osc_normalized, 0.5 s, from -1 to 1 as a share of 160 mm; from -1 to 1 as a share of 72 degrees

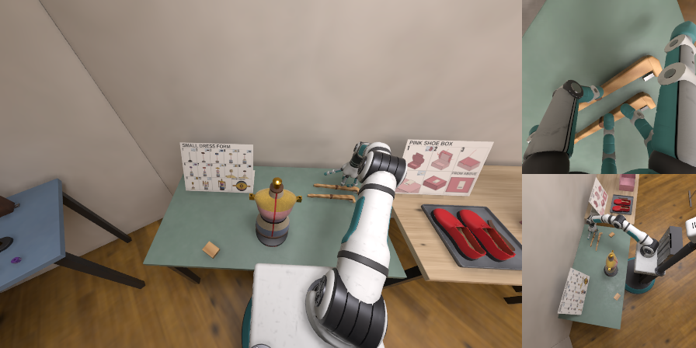R 696 -284 75, 0 0 -100, -100 7 0, 39, tips 0 -27 146, 111 -36 131, 16 22 147, -16 22 146, -113 -37 129. Base. Camera 21 189 897, 65 3 -76, 5 -100 0

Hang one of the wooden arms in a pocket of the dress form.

[0.000, 0.012, -0.058, 0.000, 0.000, 0.000, 0.50, 0.000, 0.000, 0.000, 0.000, 0.000, 0.000, 0.000, 0.000, 0.000, 0.000, 0.000, 0.000, 0.000, 0.000, 0.000, 0.000, 0.000, 0.000]
